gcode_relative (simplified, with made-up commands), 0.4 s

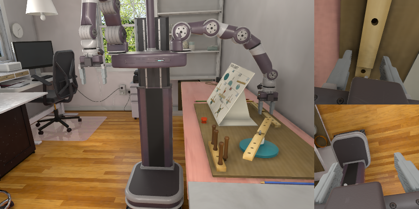R 343 -230 284, 0 0 -100, 0 -100 0, 94. L 85 680 37, 0 0 -100, 0 -100 0, 52. Base. Camera 1308 185 472, -95 -11 -30, -11 99 -4

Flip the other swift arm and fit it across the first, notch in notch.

T2 G91 G1 X-0.2 Y0.0 Z-10.8
